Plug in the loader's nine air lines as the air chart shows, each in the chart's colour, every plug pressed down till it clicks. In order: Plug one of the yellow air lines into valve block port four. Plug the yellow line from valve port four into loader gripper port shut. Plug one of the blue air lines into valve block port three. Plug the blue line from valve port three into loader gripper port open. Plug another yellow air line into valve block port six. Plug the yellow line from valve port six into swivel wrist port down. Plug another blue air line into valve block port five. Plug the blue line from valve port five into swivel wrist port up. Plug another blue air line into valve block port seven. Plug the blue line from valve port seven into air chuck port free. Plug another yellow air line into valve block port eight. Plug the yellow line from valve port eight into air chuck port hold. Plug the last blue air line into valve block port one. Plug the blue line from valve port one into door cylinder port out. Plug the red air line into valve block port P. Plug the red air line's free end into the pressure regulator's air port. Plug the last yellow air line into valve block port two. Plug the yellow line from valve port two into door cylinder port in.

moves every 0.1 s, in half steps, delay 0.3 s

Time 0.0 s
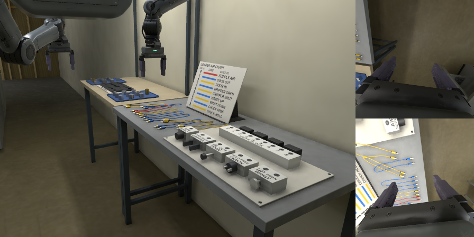C518 R470550566500600500414500449094e534447554 L357546578500600500414500449094e356517493

hold
B500500499
B500500495
B500501490
B500501485
B500501481
B501501476
B501502471
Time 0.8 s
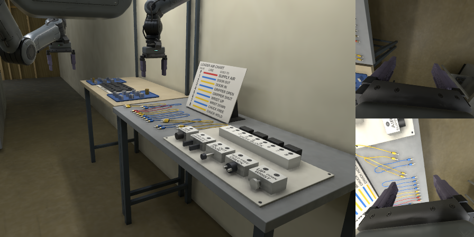C518 R472550564500600500413500451094e537447551 L359546580500600500413500451094e357517494

B501502467
B500502462
B500502458
B501503454
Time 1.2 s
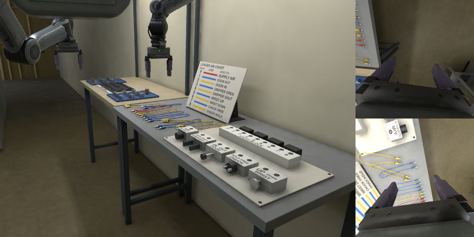C518 R479550560500600500409500458094e543448541 L368546584500600500409500458094e359517499

B501503450
B501503446
B501503442
B502503438
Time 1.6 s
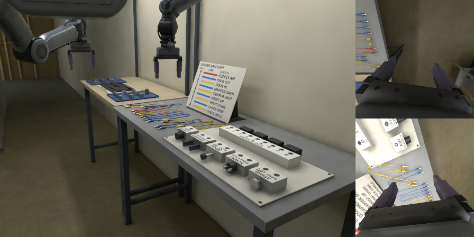C518 R491550551500600500404500471094e552448522 L384546590500600500404500471094e364517507

B502504435
B501504432
B501504430
B501504427
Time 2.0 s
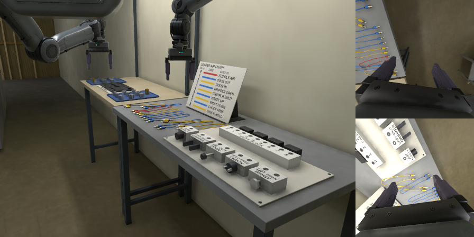C518 R505550537500600500401500489094e560448496 L407546594500600500401500488094e372517517

B502504424
B502504422
B502504421
B501504419
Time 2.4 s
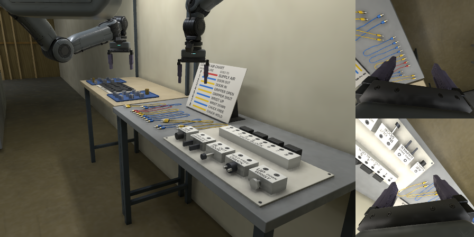C518 R517550516500600500401500511094e562448464 L434546593500600500401500510094e384517526

B501505417
B502505416
B502505415
B502504414
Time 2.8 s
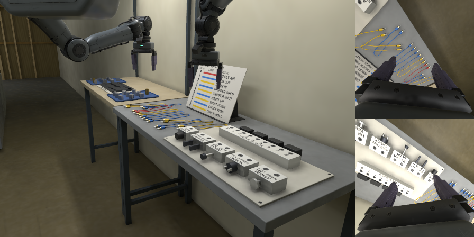C518 R526550490500600500406500535094e557448428 L464546586500600500406500534094e400517532

B502504414
B502505415
B501505415
B501505415
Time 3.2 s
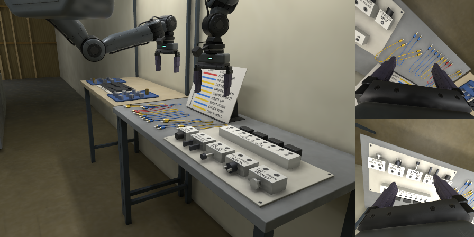C518 R528550462500600500418500558094e541448394 L493546570500600500418500558094e417517535

B502505416
B502505417
B502504418
B502504420
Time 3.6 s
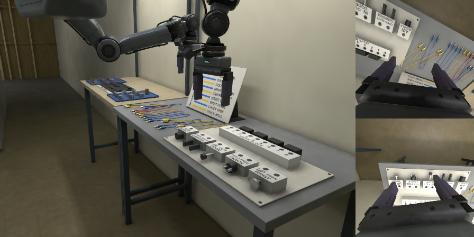C518 R522550433500600500436500577094e518448365 L517546547500600500436500577094e434517533

B501504422
B501504424
B501504426
B502504429
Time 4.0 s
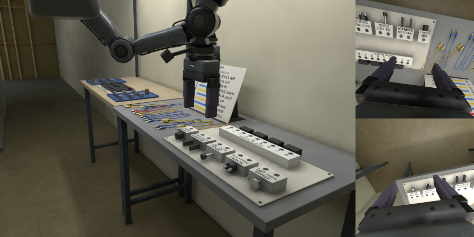C518 R510550409500600500457500590094e489448343 L533546520500600500457500590094e449517528

B502504432
B501504435
B501503438
B501503441
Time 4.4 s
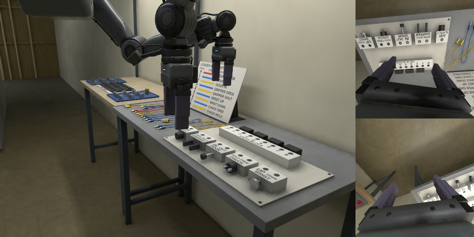C518 R494550390500600500479500598094e460448331 L541546493500600500478500598094e462517519

B501503445
B501503449
B501503453
B501502457
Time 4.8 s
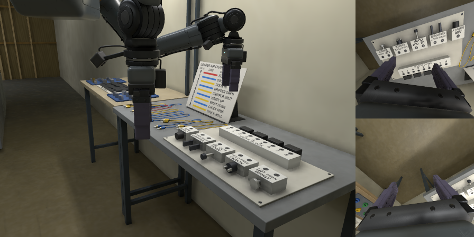C518 R478550377500600500497500600094e434448326 L544546469500600500497500600094e470517511

B501502462
B500502466
B500502470
B501501475
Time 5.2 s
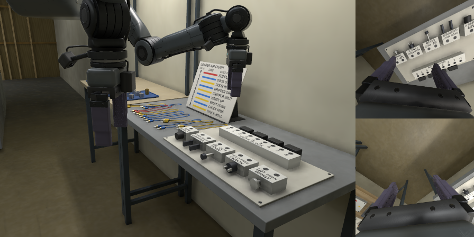C518 R465550370500600500511500599094e415448325 L543546452500600500511500599094e475517503

B501501480
B500501485
B500501490
B500500494
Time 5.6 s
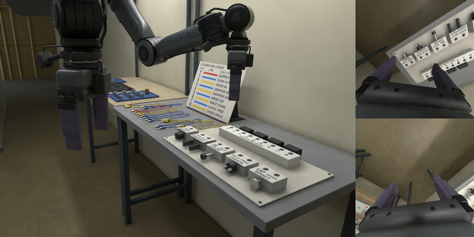C518 R456550366500600500520500598094e403448326 L541546441500600500520500598094e478517499

hold
hold
hold
hold
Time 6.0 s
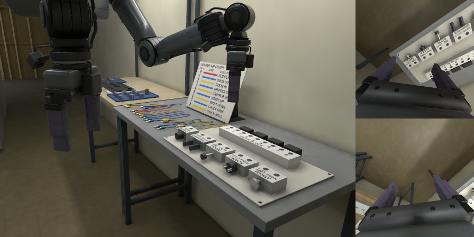C518 R453550365500600500523500597094e400447326 L540546438500600500522500597094e478517497

hold
R500502500 L500502500
R500512500e500512500 L500512500e500512500
R500528500e498530500 L500528500e500528500
R498542502e502538500 L498542500e500540500
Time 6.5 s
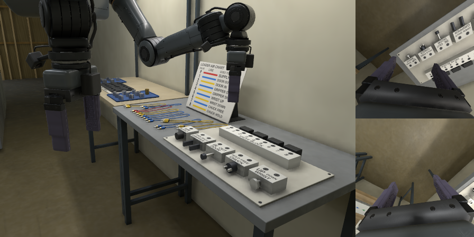C518 R453550365500600500522500597094e401447326 L540546438500600500522500597094e478517498

R500550500e510534500 L500550500e498544500
R502552500e510534500 L500552500e498544500
R500544500e504540499 L500544500e498542500
R500538500e498542500 L500538500e500540500
